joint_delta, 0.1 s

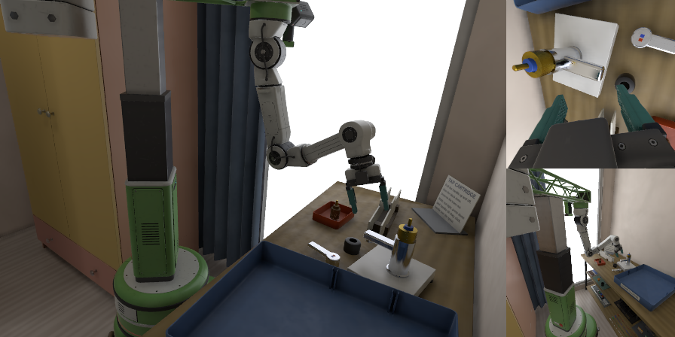R joints 25 8 22 116 -6 -100 73, 601 -381 180, 23 -32 -92, -80 48 -36, 78. Torso joints 598. Base. Camera 129 -1162 582, 14 93 -34, 99 -13 5

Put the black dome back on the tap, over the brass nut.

R486407477540515593338500 B500500500
